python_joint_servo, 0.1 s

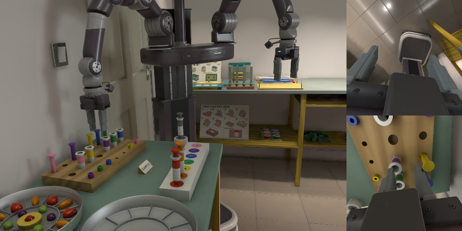R joints 67 49 28 84 1 18 -19, 217 -557 128, 0 1 -100, -76 -65 -1, 35. L joints 2 29 24 101 0 27 -3, 436 203 251, 0 0 -100, 0 -100 0, 94. Torso joints 871. Base. Camera 1252 -848 450, -83 49 -27, 52 85 -5
right.servo_j([1.172, 0.860, 0.490, 1.475, 0.013, 0.321, -0.326])
right.gripper.move(0.035)
left.servo_j([0.042, 0.499, 0.422, 1.759, 0.002, 0.463, -0.045])
left.gripper.move(0.094)
torso.move(0.871)
base.move(0.000, 0.000, 0.000)

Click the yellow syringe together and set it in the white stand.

right.servo_j([1.262, 0.907, 0.480, 1.429, -0.018, 0.332, -0.344])
left.servo_j([0.042, 0.501, 0.421, 1.757, 0.001, 0.463, -0.043])
